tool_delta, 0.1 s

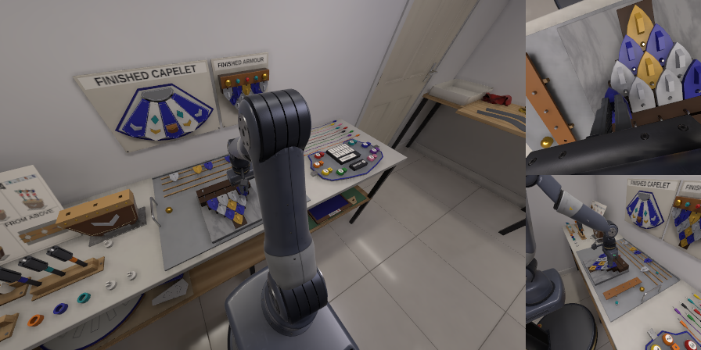R -81 589 481, 0 100 -1, -88 -1 -47, 8. Base. Camera 675, 0 72 70, 100 0 0

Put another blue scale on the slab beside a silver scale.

R500499507500499501498 B500500500
